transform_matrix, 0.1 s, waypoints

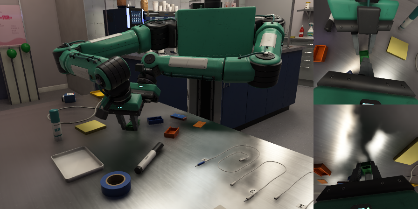R 494 -341 18, -43 10 -90, -24 -97 1, 30. L 453 -331 29, 58 -31 -75, -48 -88 0, 0. Camera 1216 -230 318, -95 -3 -30, -2 100 -4
right matrix: 0.873 -0.240 -0.425 0.494 -0.219 -0.971 0.098 -0.341 -0.436 0.008 -0.900 0.018; gripper: 0.030
left matrix: 0.661 -0.480 0.577 0.453 -0.363 -0.877 -0.314 -0.331 0.657 -0.002 -0.754 0.029; gripper: 0.000

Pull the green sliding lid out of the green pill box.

right matrix: 0.870 -0.245 -0.427 0.494 -0.223 -0.970 0.102 -0.341 -0.439 0.007 -0.898 0.016; gripper: 0.000
left matrix: 0.665 -0.491 0.563 0.447 -0.375 -0.871 -0.318 -0.330 0.646 0.001 -0.763 0.023
